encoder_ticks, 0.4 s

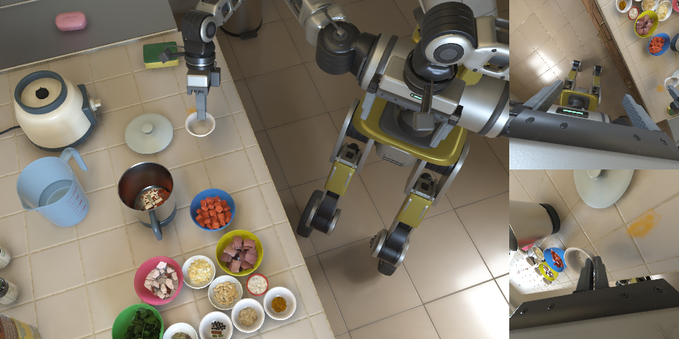R joints 81 131 -80 126 110 -65 -122, 245 -467 1010, 43 18 -89, -81 -35 -46, 4. L joints 154 4 -101 77 -27 100 -107, 276 -43 1292, 0 0 -100, 0 -100 0, 110. Torso joints 412. Camera 768 -75 1941, -42 -20 -88, -44 90 1
2973,3541,1136,3477,3305,1306,662,4,3797,2090,903,2922,1742,3190,830,110,412

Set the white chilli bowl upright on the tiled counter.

2977,3567,952,3495,3222,1439,606,0,3798,2089,904,2916,1742,3195,828,110,409
